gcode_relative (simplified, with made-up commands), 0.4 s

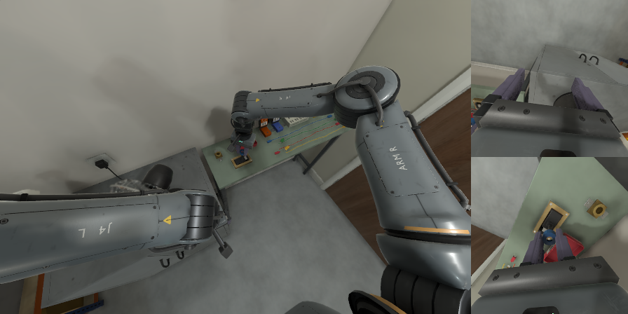R 573 -237 94, 0 0 -100, 74 67 0, 27. L 321 6 136, 0 0 -100, 0 100 0, 94. Camera 221 -30 711, 47 -23 -85, -44 -90 0

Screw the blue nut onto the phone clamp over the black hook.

T1 G91 G1 X0.1 Y0.7 Z-6.9 A0.0 B0.0 C0.0 S0.3
